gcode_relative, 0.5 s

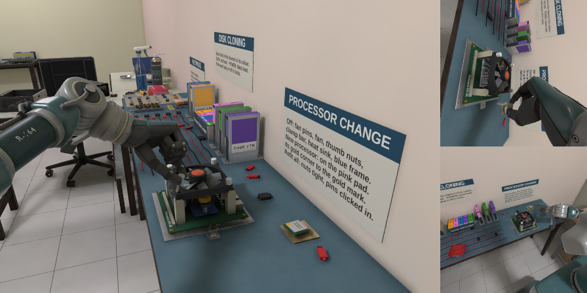R 499 -229 141, 49 -41 -77, 69 72 5, 2, tips 15 34 124, 17 57 125, 6 45 63, -10 43 56, -22 42 51. Base. Camera 371 -773 429, 34 86 -38, 93 -37 -1

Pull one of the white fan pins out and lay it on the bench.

G91 G1 X-1.6 Y-42.3 Z-7.2 A21.5 B22.7 C5.1 S0.0
M100 (middle) 0.0 -0.1 1.0
